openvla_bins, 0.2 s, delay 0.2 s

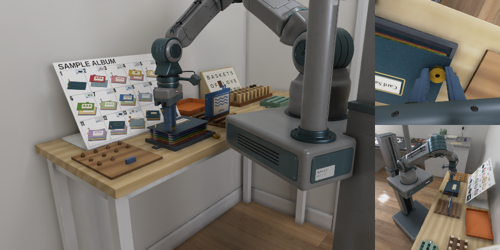R -52 0 929, 3 95 30, -34 29 -89, 23. Base. Camera 338, -4 -96 -29

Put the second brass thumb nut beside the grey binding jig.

128 127 128 127 84 114 0 128 128 128
